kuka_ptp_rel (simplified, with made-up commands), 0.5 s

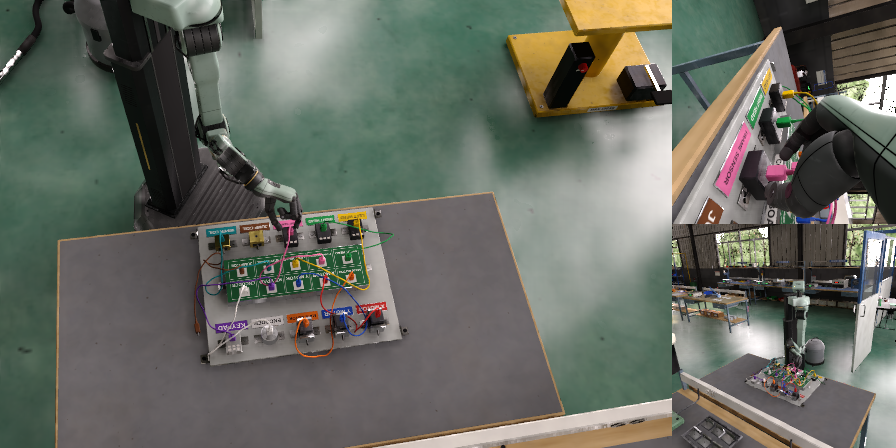R joints 47 0 133 35 -82 -76, 495 -271 863, 44 -49 -75, 85 49 18, 19, tips 20 30 148, 20 83 150, 8 52 89, -13 48 80. Torso joints 513. Base. Camera 901 -1220 2754, -13 47 -87, 92 39 8

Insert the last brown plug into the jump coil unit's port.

PTP_REL {A1 10.06, A2 6.68, A3 3.68, A4 6.55, A5 -8.13, A6 6.43}
GRIP(10.7)
SET_thumb({thumb_x 0.3, thumb_y 4.2, thumb_z 0.0})
SET_index({index_x 1.1, index_y -5.9, index_z -0.8})
